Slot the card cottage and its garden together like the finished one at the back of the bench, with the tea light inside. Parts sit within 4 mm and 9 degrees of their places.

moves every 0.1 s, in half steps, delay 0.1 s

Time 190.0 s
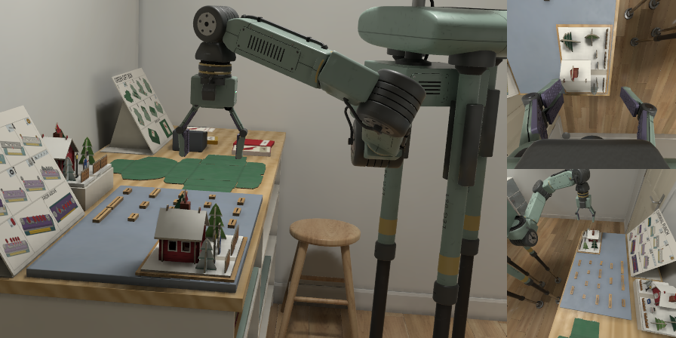C512 R483567592499600501600501494100e562535557

hold
hold
hold
hold
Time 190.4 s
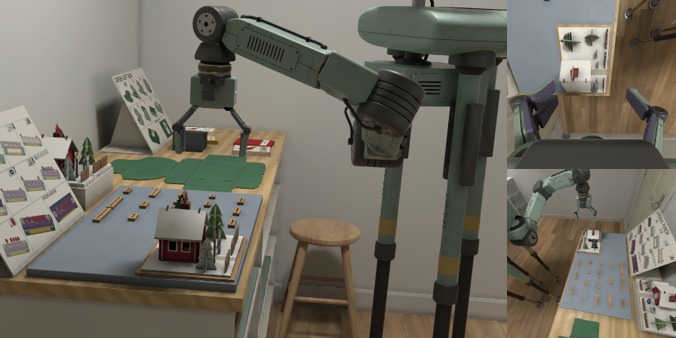C512 R483567592499600501600501494110e562535557

hold
hold
hold
hold
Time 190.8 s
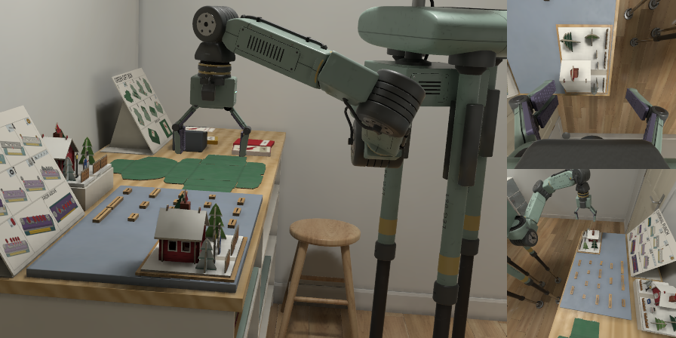C512 R483567592499600501600501494110e562535557

hold
